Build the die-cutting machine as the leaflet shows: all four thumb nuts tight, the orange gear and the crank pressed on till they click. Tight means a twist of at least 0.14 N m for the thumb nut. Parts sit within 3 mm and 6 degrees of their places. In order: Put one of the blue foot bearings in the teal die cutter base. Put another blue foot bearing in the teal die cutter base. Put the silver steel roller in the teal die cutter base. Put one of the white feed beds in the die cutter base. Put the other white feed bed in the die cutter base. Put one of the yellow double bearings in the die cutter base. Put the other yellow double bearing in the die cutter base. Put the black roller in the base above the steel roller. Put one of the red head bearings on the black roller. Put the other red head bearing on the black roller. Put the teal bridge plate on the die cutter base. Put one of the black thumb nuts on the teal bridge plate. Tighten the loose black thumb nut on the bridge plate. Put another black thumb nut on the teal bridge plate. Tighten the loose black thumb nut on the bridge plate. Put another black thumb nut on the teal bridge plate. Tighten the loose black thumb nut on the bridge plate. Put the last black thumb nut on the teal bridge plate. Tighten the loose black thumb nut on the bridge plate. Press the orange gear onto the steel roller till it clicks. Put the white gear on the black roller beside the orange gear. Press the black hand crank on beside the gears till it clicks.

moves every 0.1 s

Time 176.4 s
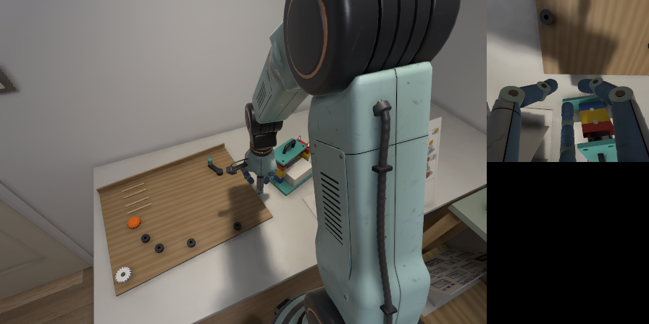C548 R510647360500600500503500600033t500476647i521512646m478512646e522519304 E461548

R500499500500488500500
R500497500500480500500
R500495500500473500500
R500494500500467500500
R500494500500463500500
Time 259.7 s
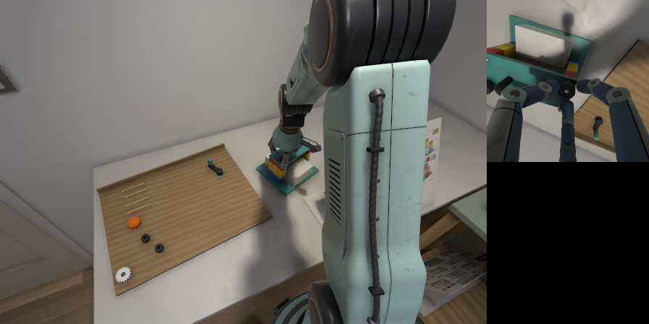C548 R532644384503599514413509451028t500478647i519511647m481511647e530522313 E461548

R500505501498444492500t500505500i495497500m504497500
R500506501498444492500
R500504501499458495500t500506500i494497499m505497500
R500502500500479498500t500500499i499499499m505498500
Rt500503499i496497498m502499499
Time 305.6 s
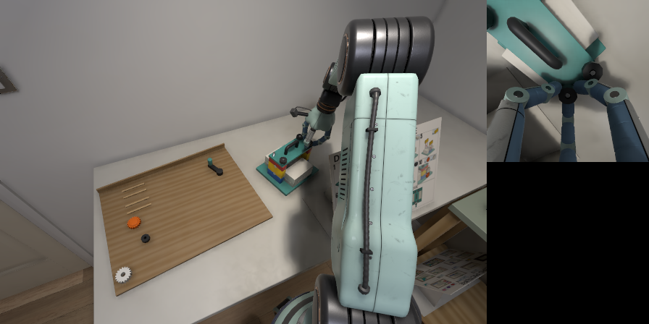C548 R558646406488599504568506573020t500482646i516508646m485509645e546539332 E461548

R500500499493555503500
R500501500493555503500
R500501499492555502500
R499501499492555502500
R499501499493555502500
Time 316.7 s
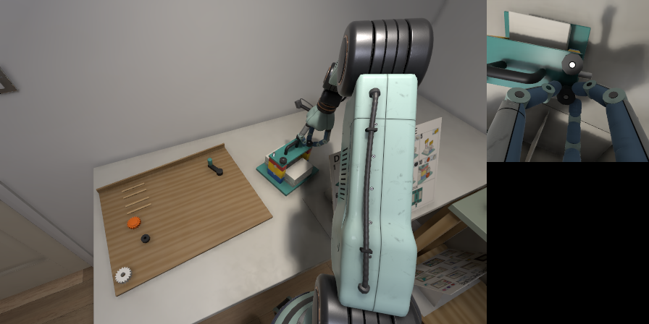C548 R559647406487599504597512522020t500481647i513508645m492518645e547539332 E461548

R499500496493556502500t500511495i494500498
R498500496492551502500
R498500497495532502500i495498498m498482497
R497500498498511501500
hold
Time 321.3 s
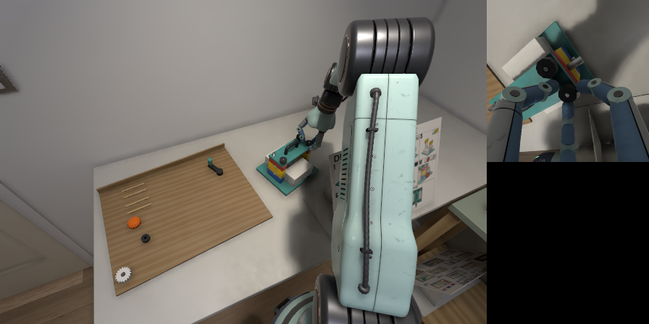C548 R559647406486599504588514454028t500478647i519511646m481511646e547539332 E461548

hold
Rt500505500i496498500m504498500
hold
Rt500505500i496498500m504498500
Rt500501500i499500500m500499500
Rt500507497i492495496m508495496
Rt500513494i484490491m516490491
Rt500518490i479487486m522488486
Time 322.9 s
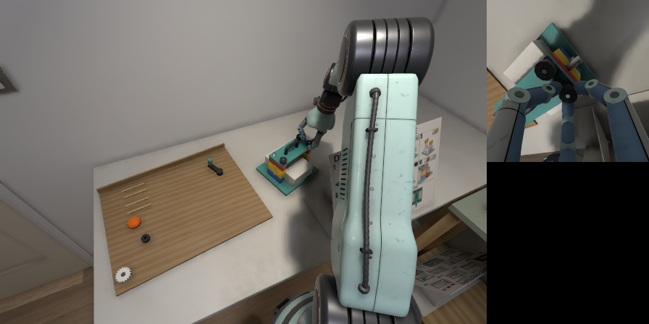C548 R558647406487599504582513444020t500483646i516509646m485509646e547539332 E461548

R501499500498518501500
R501499500497518501500
R500500500497518501500t500513493i483492490m515490491
R501500500498518500500t500515493i480491489m516488490
R501499500498518500500t500517491i478491487m518486488
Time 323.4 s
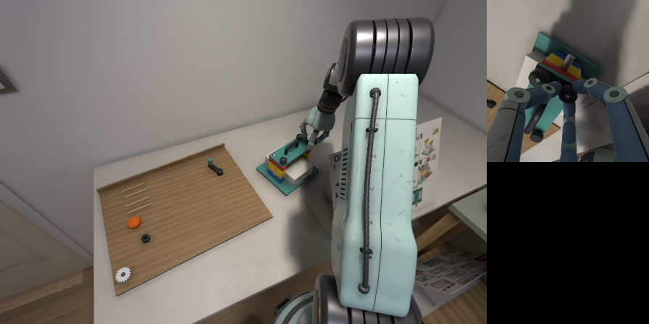C548 R559647406487599504558511419019t500482646i516506646m486511646e547539332 E461548

R500499500497518501500t500514493i481495490m515487490
R500499500497518501500t500512494i483498492m512487492
R500499500498518501500t500513493i480498490m513485490
R500499499498517501500t500515492i477499489m515482488
R500499499498513500500t500515492i475499488m515480487
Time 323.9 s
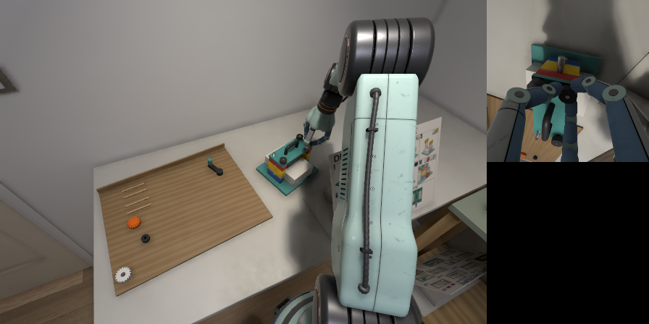C548 R559647406486599504529508405019t500483646i517503645m488513646e547539332 E461548

R500499499499509500500i476500489
R499499499499507500500i476501489m514479487
R500499499499506501500
R500499499499506501500i475502489m514478487
R499499499499506500500
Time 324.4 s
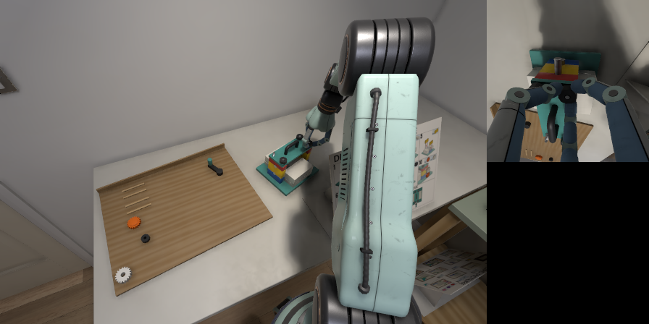C548 R559647406486599504516506401018t500483646i516504645m487512646e547539332 E461548

R500500500500498500500i475503489m513477487
hold
hold
Ri475503489m514477486
hold
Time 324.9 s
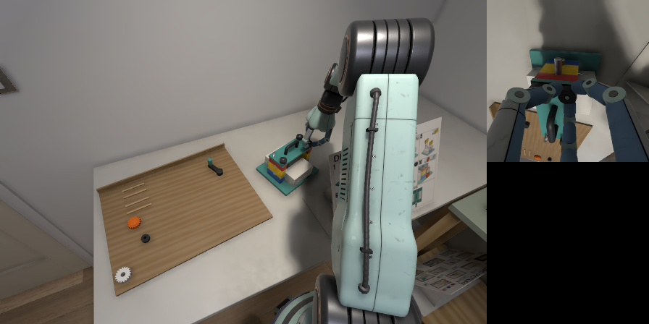C548 R559647406486599504518506402018t500484645i515505645m486512646e547539332 E461548

Rt500509496i485499494m512488493
R499499499t500502499i498500499m502498499
R499498499t500498500i502500500m499501500
Rt500498500i502502500m498501500
hold
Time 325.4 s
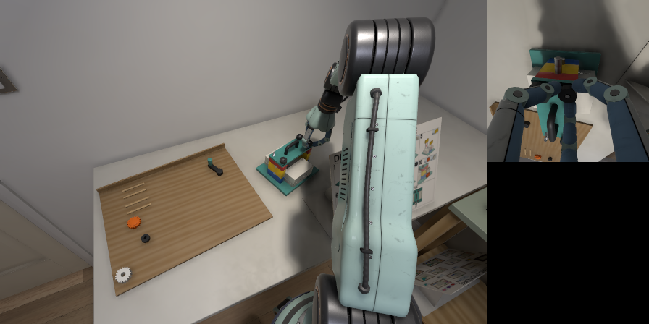C548 R559647406486599504518506402023t500481646i518505646m484513646e547539332 E461548

hold
hold
R500492500
R500482500t500500499i499500499
R499470500
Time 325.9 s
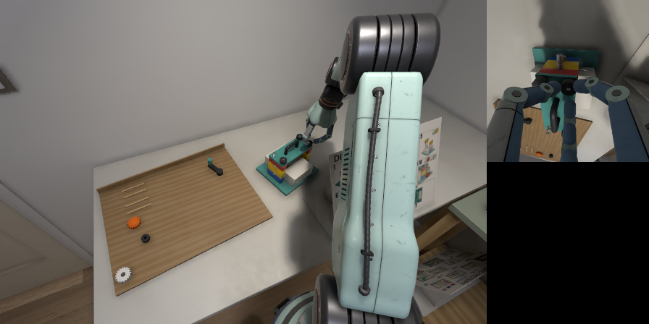C548 R559641405486599504517506402024t500481645i518507645m484513646e547537331 E461548

R496463498500498500500t500499500i500501500m499499500
R488471493501492499500t500498501i501503501m498499500
R478485488502485499500t500494501i505505502m495500500
R469498483502480498500i505505501m495501500
R464505479502476498500i504504501
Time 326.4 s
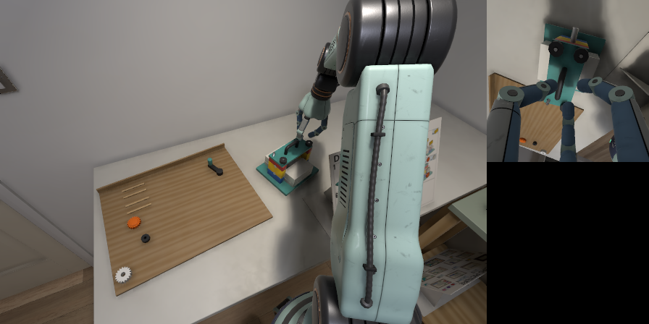C548 R548632400488599504541509409033t500475646i522511646m479513646e541529323 E461548

R461508478502474498500
R461509478502474499500
R461509478503475499500
R461509478503475498500
R461509477502474498500
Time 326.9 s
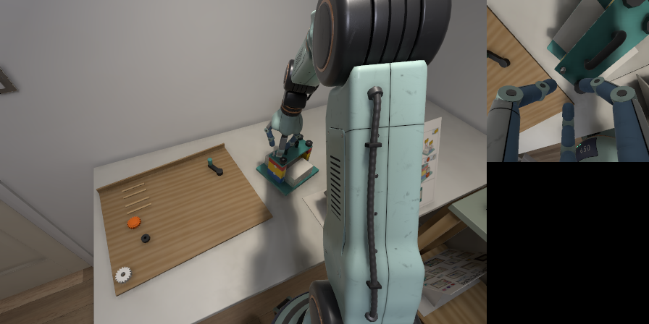C548 R526637388490599504579510440036t500474646i523513646m478513646e531524316 E461548

R461509478502474499500
R462509478502475499500
R462509478501475499500
R461509478501474499500
R461508478502474499500
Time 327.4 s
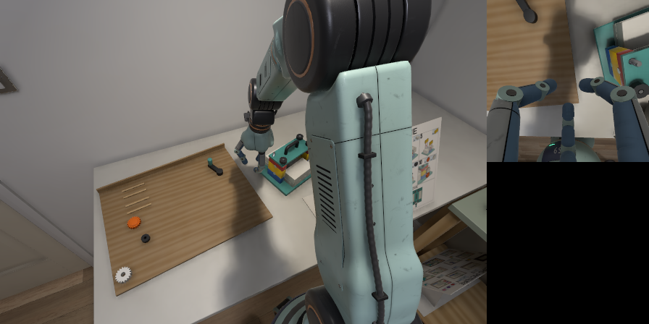C548 R505642376492600503598508485036t500474646i523513646m478513646e523522311 E461548

R462508478502475499500
R461509477501474499500
R461509478501474499500
R461509478501474499500
R461509478501475499500
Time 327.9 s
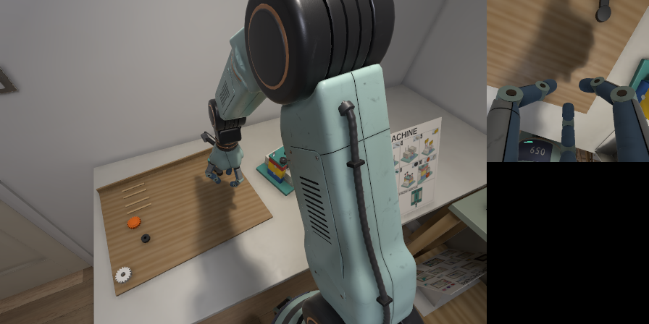C548 R483647364494600502594505533036t500474646i523513646m478513646e514522307 E461548

R461509478501475499500
R462509478501474499500
R461509478500474499500
R461509478500475499500
R461509478500475499500
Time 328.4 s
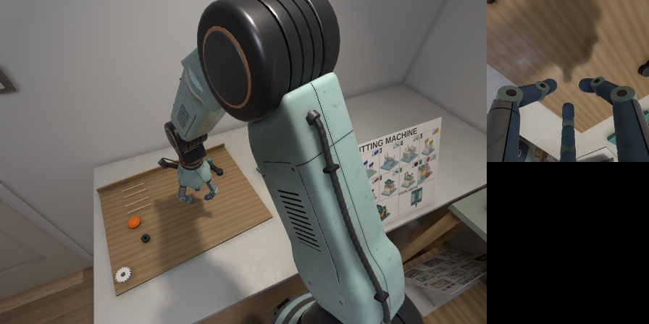C548 R462652352497600501568501573036t500474646i523513646m478513646e504525306 E461548

R461509478500474499500
R461509478500474500500
R461510478500474500500
R461510478500474499500
R461509478500475499500
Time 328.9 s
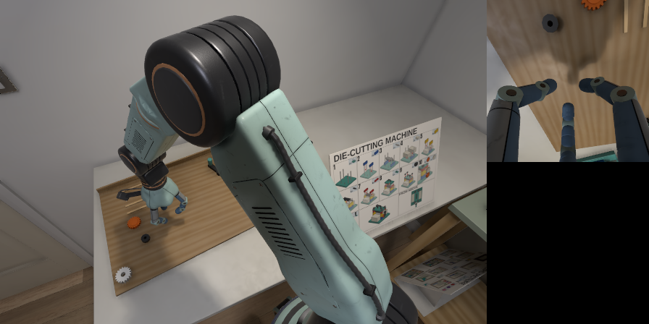C548 R441657340499600500525500597036t500474646i523513646m478513646e491531304 E461548

R461509478500475500500
R465508480500476500500
R469507482500479500500
R477505487499485500500
R485504492499490500500
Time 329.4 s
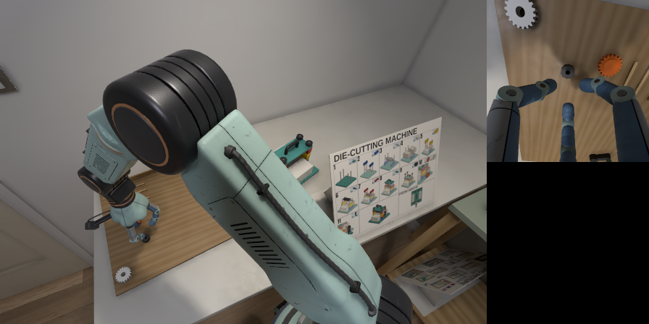C548 R424660331500600500488500599036t500474646i523513646m478513646e481538301 E461548

R493502497500495500500
hold
hold
R500508499
R499516498
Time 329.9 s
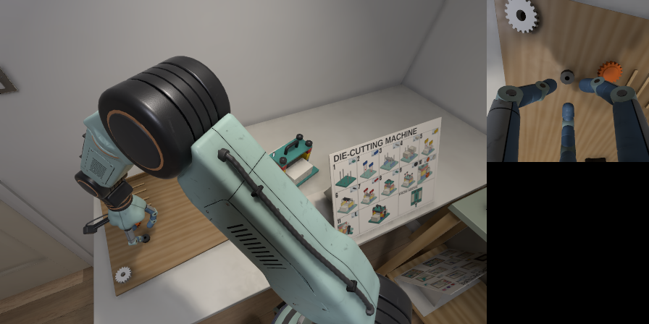C548 R423663330500600500485500599036t500474646i523513646m478513646e479540301 E461548

R499523498
R500526499
R500522499500500501500
R500515500
R501508500
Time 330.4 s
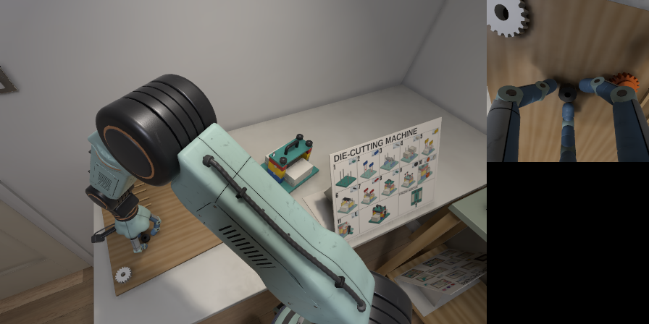C548 R423674329500600500485500599036t500474646i523513646m478513646e475546303 E461548

hold
hold
Rt500504500i496498500m504497500
hold
Rt500504500i496498500
Rt500504500i496498500m504497500
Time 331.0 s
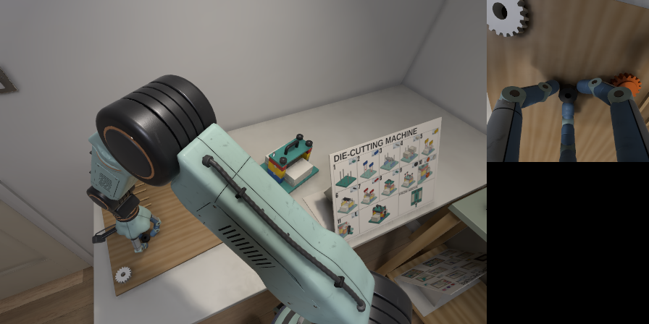C548 R423674329499600500485500599028t500478646i519511647m481511646e474546303 E461548

Rt500504500i496498500m504498500
Rt500504500i496498500m504498500
Rt500500501i499500500m501500500
Rt500503499i495497498m505497498
Rt500506497i491495495m509495495
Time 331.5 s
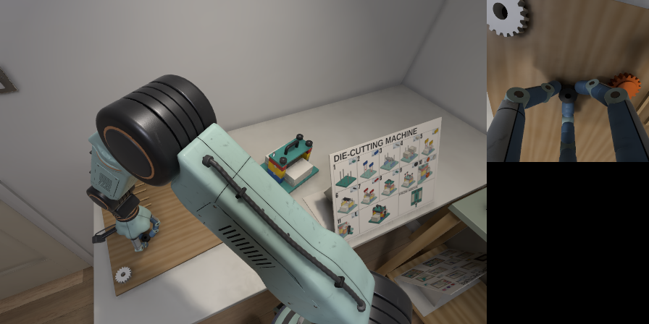C548 R423674329499600500485500599022t500481647i517510647m484509647e474546303 E461548

Rt500509496i489493494m511493494
Rt500508496
Ri490495495
hold
hold
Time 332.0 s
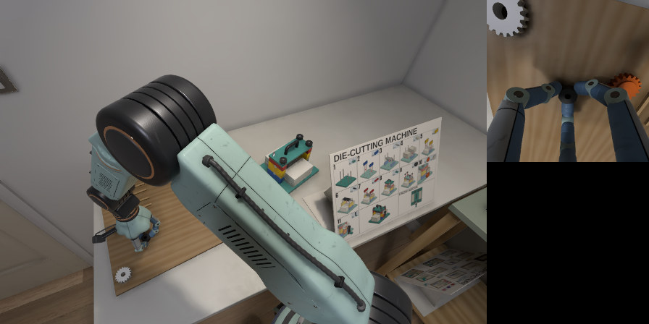C548 R423674329499600500485500599020t500482646i516509646m484509646e474546303 E461548

R501492501500499500500
R503483502500498500500
R512479508500493500500
R522479514500487500500
R532482521500481500500
